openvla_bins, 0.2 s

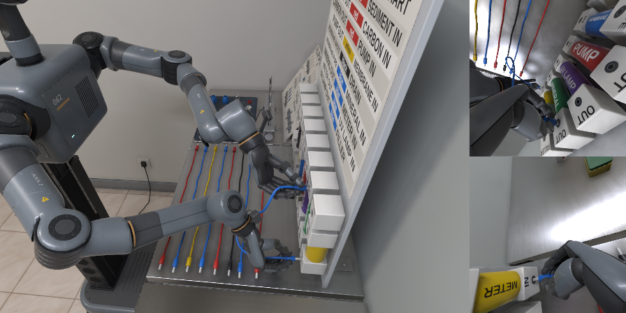R 138 266 766, 90 22 37, -21 98 -7, 4, tips 15 40 122, 25 59 124, 6 61 125, -13 54 121. L 151 69 691, 81 44 -39, 16 -81 -57, 3, tips 13 -38 123, 24 -58 126, 6 -56 125, -13 -50 119. Base. Camera 791, -3 -74 -67

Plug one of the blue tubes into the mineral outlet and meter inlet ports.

128 128 128 128 128 128 0 128 128 128 128 128 128 128 128 128 128 128 128 128 128 128 128 128 128 0 128 128 128 128 128 128 128 128 128 128 128 128 128 128 128
